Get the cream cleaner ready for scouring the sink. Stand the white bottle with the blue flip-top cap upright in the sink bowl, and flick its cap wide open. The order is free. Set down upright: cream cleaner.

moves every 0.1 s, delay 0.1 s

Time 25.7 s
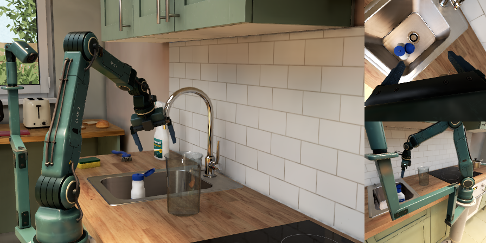C509 R479574617527591532596475492110

hold
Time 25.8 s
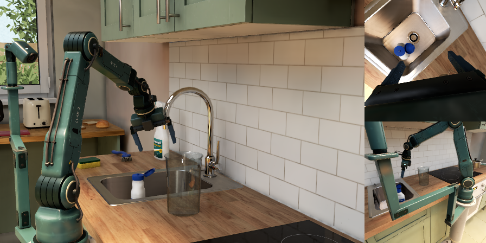C509 R479574617527591532596475492110

done
